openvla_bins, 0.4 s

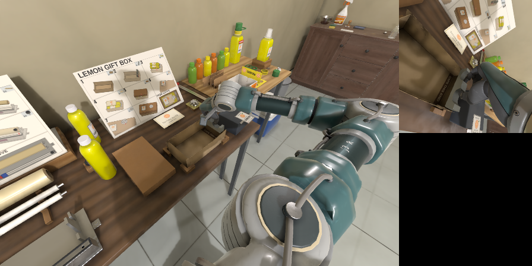R 54 -56 707, 25 50 83, -69 -51 52, 12, tips 15 29 124, 15 67 125, 6 45 63, -10 42 56, -22 41 51. Base. Head -56 45. Camera 560, 0 -70 -71

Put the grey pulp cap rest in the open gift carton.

129 153 153 128 128 128 0 128 128 128 128 128 128 128 128 128 128 128 128 128 128 128 128 128 128 128 128
